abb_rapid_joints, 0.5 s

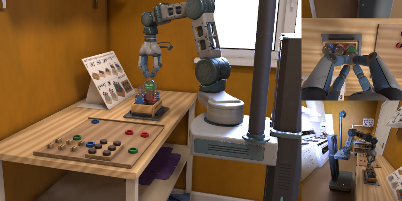R joints 63 -35 10 98 -2 72 -72, 461 -312 1017, 0 1 -100, 69 72 1, 16, tips 0 -18 157, 16 0 156, 0 17 158, -19 0 157. Torso joints 571. Base. Camera -69 1365 1331, 29 -93 -25, -95 -30 1
MoveAbsJ [62.7,-35.1,10.1,98.1,-1.8,72.1,-72.2], vmax, fine, tool0;
g_MoveTo 16.0;
Set_thumb [0.0,-17.5,157.2];
Set_index [16.4,0.0,156.2];
Set_middle [0.0,17.5,157.7];
Set_ring [-18.7,0.0,157.4];
Set_torso [570.6];
Set_base [0.0,0.0,0.0];

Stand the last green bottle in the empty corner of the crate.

MoveAbsJ [62.9,-35.5,10.8,99.7,-0.9,69.4,-72.8], vmax, fine, tool0;
g_MoveTo 1.0;
Set_thumb [0.0,-5.8,151.6];
Set_index [2.4,1.0,149.2];
Set_middle [1.0,-2.6,146.7];
Set_ring [0.1,0.0,147.5];
